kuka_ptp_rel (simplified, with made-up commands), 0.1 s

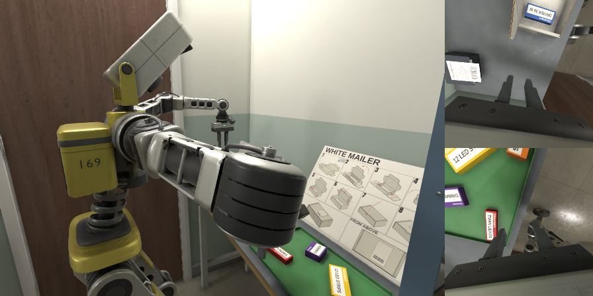R joints 100 90 -117 134 -101 78 -65, 282 -336 82, 0 0 -100, -94 -34 0, 54. L joints 109 36 -113 68 108 -86 -75, 555 269 211, 1 0 -100, -98 21 -1, 25. Torso joints 405. Base. Camera -82 -677 455, 54 81 -23, 83 -56 -1

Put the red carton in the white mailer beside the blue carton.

R: PTP_REL {A1 -0.71, A2 -5.45, A3 1.09, A4 -4.22, A5 1.84, A6 -0.97, A7 7.32}
L: PTP_REL {A1 0.06, A2 0.06, A3 0.00, A4 0.13, A5 -0.02, A6 0.00, A7 0.07}
